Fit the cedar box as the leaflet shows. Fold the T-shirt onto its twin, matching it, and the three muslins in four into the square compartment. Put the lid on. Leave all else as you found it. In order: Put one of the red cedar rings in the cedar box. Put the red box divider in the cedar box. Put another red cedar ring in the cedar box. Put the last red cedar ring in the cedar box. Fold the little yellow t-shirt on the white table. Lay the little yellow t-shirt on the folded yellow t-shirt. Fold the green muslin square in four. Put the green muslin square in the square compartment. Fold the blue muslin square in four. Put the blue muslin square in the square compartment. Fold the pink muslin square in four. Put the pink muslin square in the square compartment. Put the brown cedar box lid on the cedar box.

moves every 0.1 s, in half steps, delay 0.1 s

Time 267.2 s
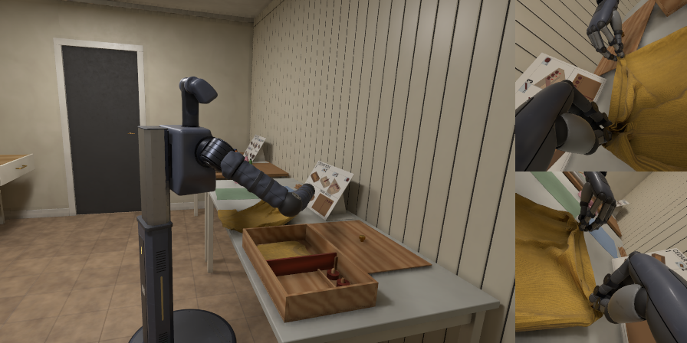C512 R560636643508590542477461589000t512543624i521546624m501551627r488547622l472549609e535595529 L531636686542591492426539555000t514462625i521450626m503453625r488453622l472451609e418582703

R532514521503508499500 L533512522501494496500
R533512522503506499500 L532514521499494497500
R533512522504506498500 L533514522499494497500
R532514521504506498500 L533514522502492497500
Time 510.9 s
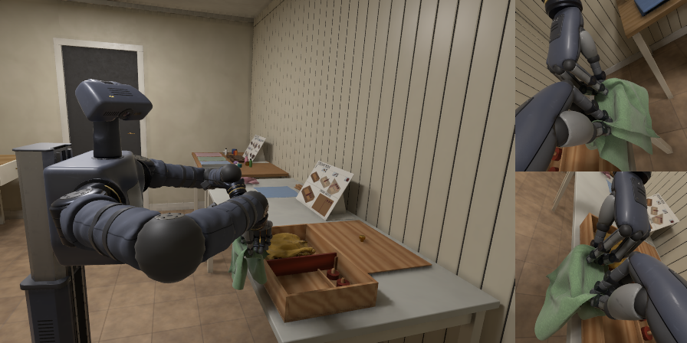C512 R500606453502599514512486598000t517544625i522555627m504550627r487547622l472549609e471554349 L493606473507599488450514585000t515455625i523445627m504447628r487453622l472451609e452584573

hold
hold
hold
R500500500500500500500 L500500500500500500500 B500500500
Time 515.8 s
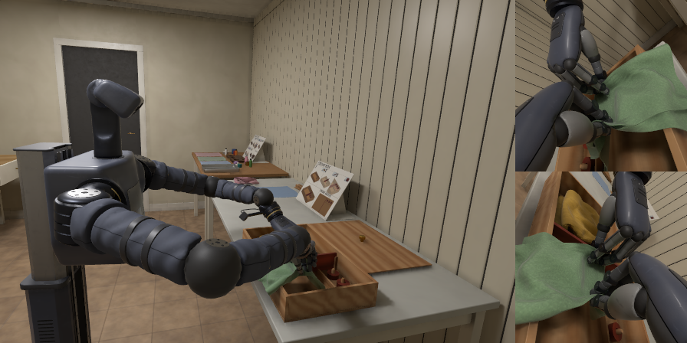C512 R539627464526594521508476597000t517544625i522555627m504549627r487547622l472549609e484571366 L533626484531595495454520587000t515455625i523445627m504447628r487453622l472451609e455591567

hold
hold
hold
hold
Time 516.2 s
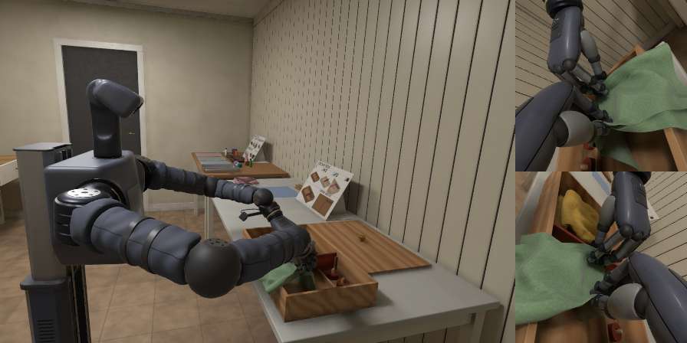C512 R539627464526594521508476597000t517544625i522555627m504549627r487547622l472549609e484571366 L533626484532595495454520587000t515455625i523445627m504447628r487453622l472452609e455591567

hold
hold
hold
hold
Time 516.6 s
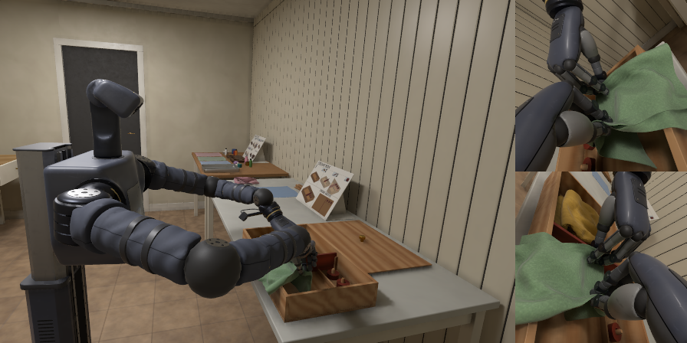C512 R539626464526594521508476597000t517544625i522555627m504549627r487547622l472549609e484571366 L533626484532595495454520587000t515455625i523445627m504447628r487453622l472452609e455591567

hold
hold
hold
hold
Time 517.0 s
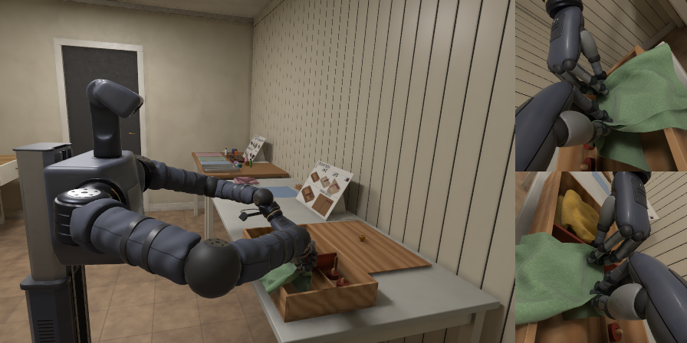C512 R539626464526594521508476597000t517544625i522555627m504549627r487547622l472549609e484571366 L533626484532595495454520587000t515455625i523445627m504447628r487453622l472452609e455591567

hold
hold
hold
hold
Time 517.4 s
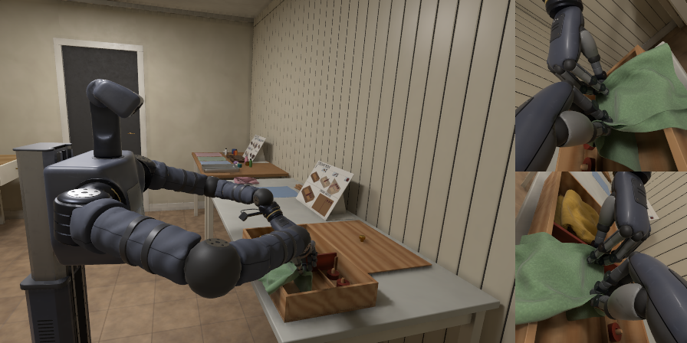C512 R539626464526594521508476597000t517544625i522555627m504549627r487547622l472549609e484571366 L533626484532595495454520587000t515455625i523445627m504447628r487453622l472452609e455591567

hold
hold
hold
hold
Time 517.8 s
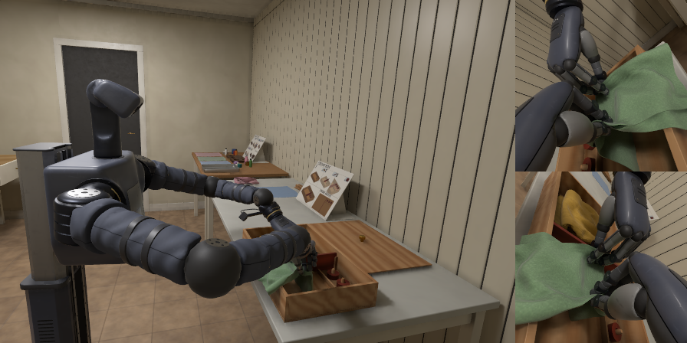C512 R539626464526594521508476597000t517544625i522555627m504549627r487547622l472549609e484571366 L533626484532595495454520587000t515455625i523445627m504447628r487453622l472451609e455591567

hold
hold
hold
hold
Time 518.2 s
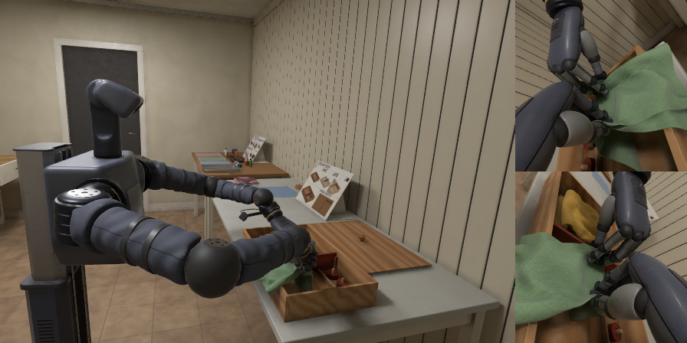C512 R539626464526594521508476597000t517544625i522555627m504549627r487547622l472549609e484571366 L533626484532595495454520587000t515455625i523445627m504447628r487453622l472452609e455591567

hold
hold
hold
hold
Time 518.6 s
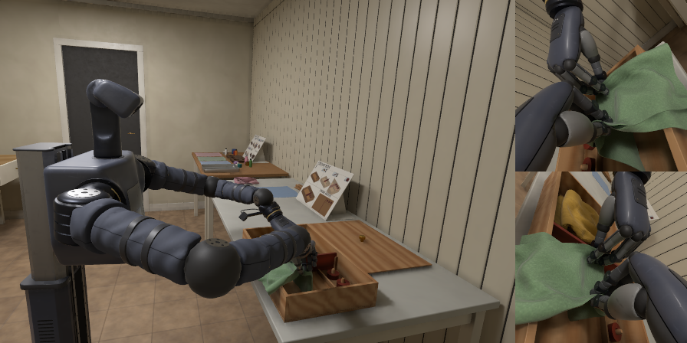C512 R539626464526594521508476597000t517544625i522555627m504549627r487547622l472549609e484571366 L533626484532595495454520587000t515455625i523445627m504447628r487453622l472452609e455591567

hold
hold
hold
hold
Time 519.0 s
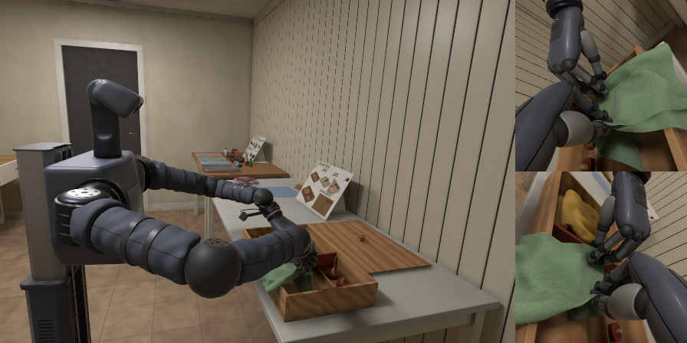C512 R539626464526594521508476597000t517544625i522555627m504549627r487547622l472549609e484571366 L533626484532595495454520587000t515455625i523445627m504447628r487453622l472452609e455591567

hold
hold
hold
hold
